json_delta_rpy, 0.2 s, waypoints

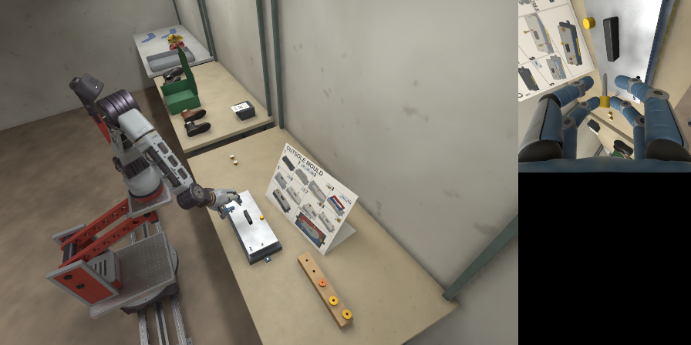R 653 -386 157, 60 27 -75, -79 11 -60, 30, tips 18 -23 146, 18 23 146, -18 14 147, -18 -14 148. Base. Camera 536 -1143 1035, 23 68 -69, 90 -41 -11

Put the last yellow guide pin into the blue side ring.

{"arm": {"position": {"x": -8.8, "y": 6.7, "z": -0.3}, "rotation": {"roll": 9.5, "pitch": 3.4, "yaw": -16.8}, "grip": 0.24, "thumb": {"thumb_x": 0.0, "thumb_y": -0.1, "thumb_z": 0.0}, "index": {"index_x": 0.0, "index_y": -0.2, "index_z": -0.1}, "middle": {"middle_x": 0.0, "middle_y": -12.2, "middle_z": -4.8}, "ring": {"ring_x": 0.0, "ring_y": 12.2, "ring_z": -4.4}}, "base": {"forward": 0.0, "left": -0.2, "turn_left": 0.0}}
